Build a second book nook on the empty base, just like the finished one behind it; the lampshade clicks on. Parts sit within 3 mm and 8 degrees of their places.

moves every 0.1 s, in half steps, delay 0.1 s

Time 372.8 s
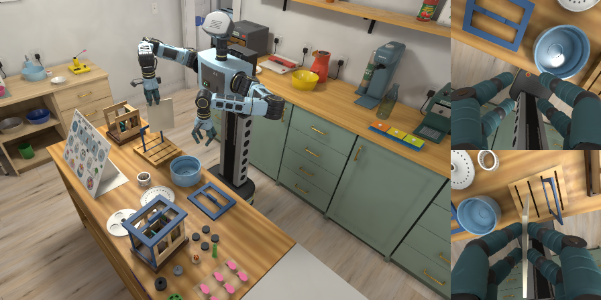C539 R416677571502600497456503590001t518491631i519508631m481507631r481490633e403636647 L482702522500600500408500539028t519522631i519478631m481478631r481522631e558654523

R459438606504580499500e485468588
R448442618506590501500
R437454628506596501500
R429468631506598501500
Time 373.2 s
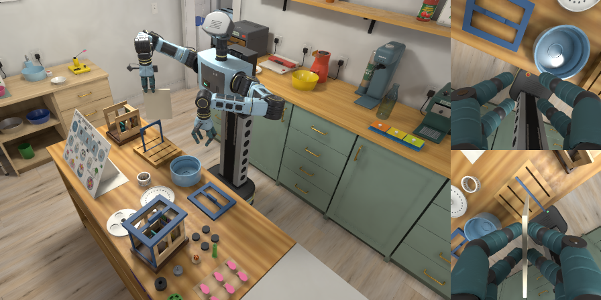C539 R409667586501600498498502600001t518491631i519508631m481507631r481490633e401631661 L482702522500600500408499539028t519522631i519478631m481478631r481522631e558655523

R427482630504596499500
R427492623504590499500
R439498602504574499500
R454502578506554501500
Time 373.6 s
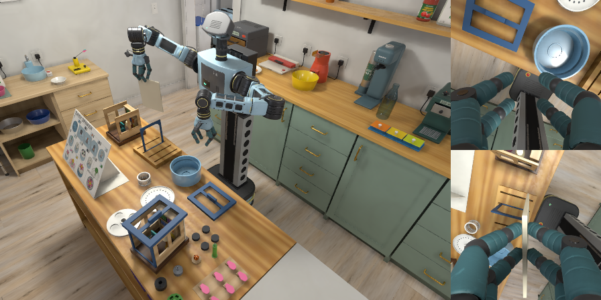C539 R398662607501600499550500586001t518491631i519508631m481507631r481490633e399632680 L482702522500600500408500539028t519522631i519478631m481478631r481522631e558655523

R474502547506532501500
R489502522503516501500
hold
hold
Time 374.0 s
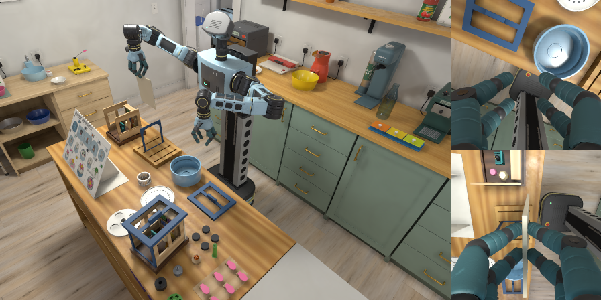C539 R392663617501600501570498572001t518491631i519508631m481507631r481490633e398634688 L481701523500600500408500539028t519522631i519478631m481478631r481522631e558655523

hold
hold
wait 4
B500496500
B500486500
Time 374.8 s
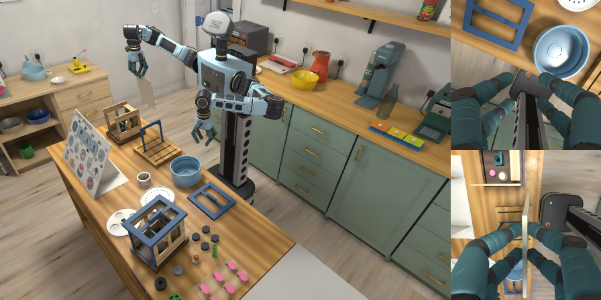C539 R391663617501600501570498571001t518491631i519508631m481507631r481490633e398635688 L482702522500600500408500539028t519522631i519478631m481478631r481522631e558655523

B500471500
B501457500
B501447500
R493502512 B501443500
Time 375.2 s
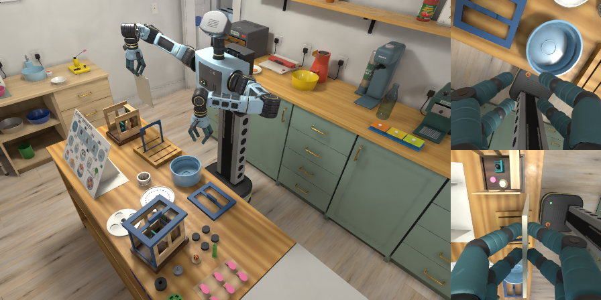C539 R386663624501600502570498571001t518491631i519508631m481507631r481490633e391635696 L475702529499600500408499539028t519522631i519478631m481478631r481522631e551654531

B501444500
B501449500
B500460500
B500474500
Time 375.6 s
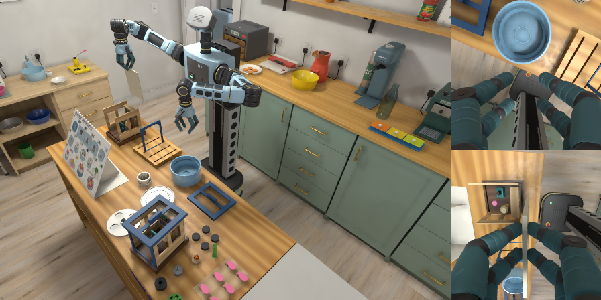C539 R366663645501600501570498571001t518491631i519508631m481507631r481490633e373635716 L456701550500600500408500539028t519522631i519478631m481478631r481522631e533655551

B500489500
hold
hold
hold
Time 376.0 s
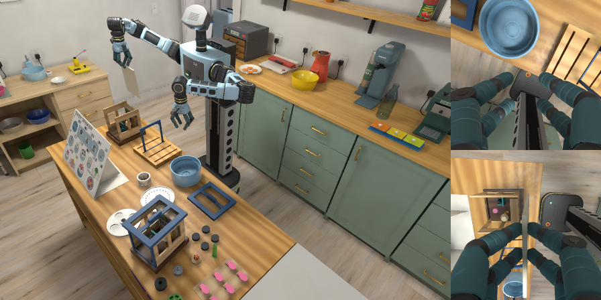C539 R364663648501600501570498571001t518491631i519508631m481507631r481490633e371634718 L454701553500600500408500539028t519522631i519478631m481478631r481522631e531655554

hold
hold
hold
hold
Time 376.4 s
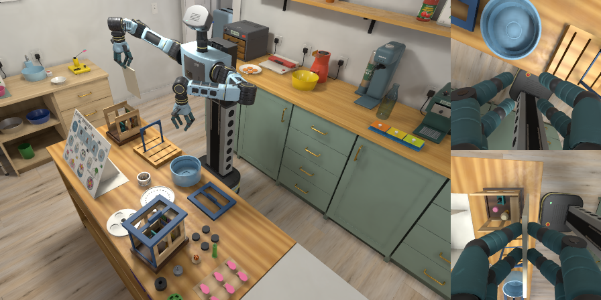C539 R364663647501600501570498571001t518491631i519508631m481507631r481490633e371635718 L454701552500600500408500539028t519522631i519478631m481478631r481522631e531655553

hold
R510516508
R519538516
R526570528
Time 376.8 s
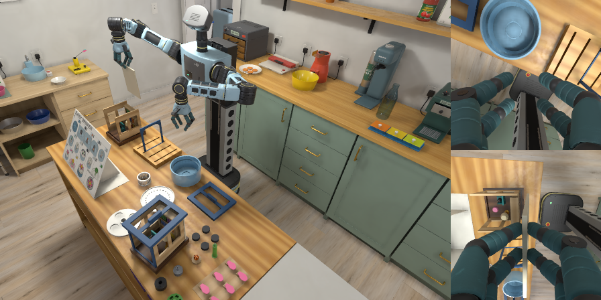C539 R365664647501600501570498571001t518491631i519508631m481507631r481490633e371636719 L454702552500600500408500539028t519522631i519478631m481478631r481522631e531655553

R533596533
R531618527
R524632517
R512640504e491544516
